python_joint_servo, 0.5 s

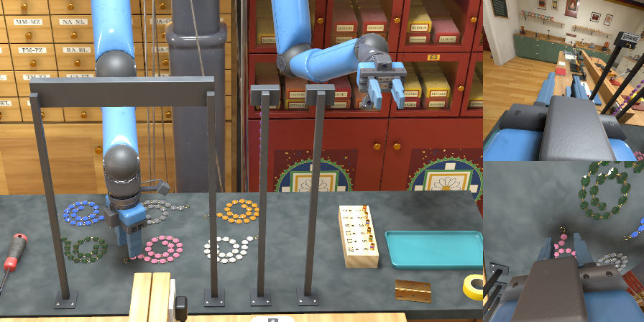R joints -4 30 59 0 -88 63, 607 -179 42, 0 0 -100, -85 -52 0, 40. L joints 27 6 118 46 -44 -37, 620 368 398, 100 -5 0, -5 -100 0, 34. Torso joints 804. Base. Camera 1995 -48 1213, -82 7 -57, 8 100 1
right.servo_j([-0.069, 0.519, 1.022, 0.001, -1.541, 1.091])
right.gripper.move(0.040)
left.servo_j([0.477, 0.100, 2.067, 0.807, -0.776, -0.641])
left.gripper.move(0.034)
torso.move(0.804)
base.move(0.000, 0.000, 0.000)

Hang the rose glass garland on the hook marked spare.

right.servo_j([-0.068, 0.538, 0.898, 0.001, -1.435, 1.082])
